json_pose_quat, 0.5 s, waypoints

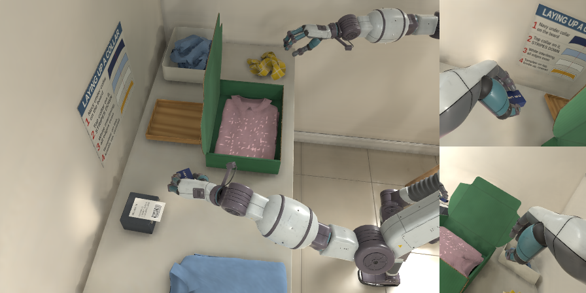R 648 -458 253, 69 18 -70, 68 18 71, 35, tips 21 30 153, 30 85 154, 6 86 155. L 992 192 174, 34 -69 -64, -93 -36 -10, 41, tips 21 -27 153, 30 -86 154, 6 -91 155. Base. Camera 787 871 1290, 8 -60 -80, -99 -13 0
{"right": {"position": [0.648, -0.458, 0.253], "rotation": [0.236, 0.563, 0.731, 0.306], "gripper": 0.035, "thumb": [0.021, 0.030, 0.153], "index": [0.030, 0.085, 0.154], "middle": [0.006, 0.086, 0.155]}, "left": {"position": [0.992, 0.192, 0.174], "rotation": [0.202, 0.735, -0.527, 0.375], "gripper": 0.041, "thumb": [0.021, -0.027, 0.153], "index": [0.030, -0.086, 0.154], "middle": [0.006, -0.091, 0.155]}, "base": [0.000, 0.000, 0.000]}

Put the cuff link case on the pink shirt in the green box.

{"right": {"position": [0.717, -0.317, 0.355], "rotation": [0.207, 0.612, 0.719, 0.255], "gripper": 0.036, "thumb": [0.022, 0.030, 0.153], "index": [0.030, 0.086, 0.155]}, "left": {"position": [0.830, 0.175, 0.162], "rotation": [0.227, 0.697, -0.578, 0.359], "gripper": 0.027, "thumb": [0.021, -0.038, 0.151], "index": [0.030, -0.080, 0.153], "middle": [0.007, -0.083, 0.152]}}
